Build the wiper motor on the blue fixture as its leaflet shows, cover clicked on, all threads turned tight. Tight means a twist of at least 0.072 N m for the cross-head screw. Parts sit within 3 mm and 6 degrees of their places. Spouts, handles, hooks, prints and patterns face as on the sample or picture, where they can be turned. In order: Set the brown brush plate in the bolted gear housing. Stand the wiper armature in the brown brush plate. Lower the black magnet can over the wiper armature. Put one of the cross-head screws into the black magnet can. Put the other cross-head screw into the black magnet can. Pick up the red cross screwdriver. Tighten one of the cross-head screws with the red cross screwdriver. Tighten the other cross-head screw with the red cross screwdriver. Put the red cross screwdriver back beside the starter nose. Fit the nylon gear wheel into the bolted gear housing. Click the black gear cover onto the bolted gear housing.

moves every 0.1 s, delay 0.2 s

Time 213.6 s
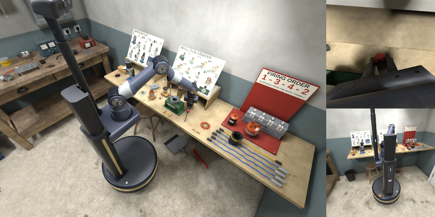C546 R560732485504598518595502468031e498617457

hold
R499500500
R499501500501500500515
hold
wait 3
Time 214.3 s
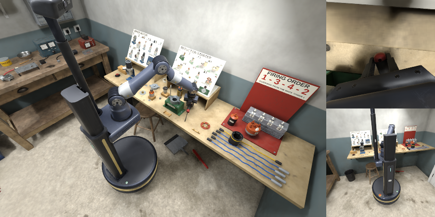C546 R560732485504598518595502468040e498618457

hold
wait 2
R498500500
R498500501
hold
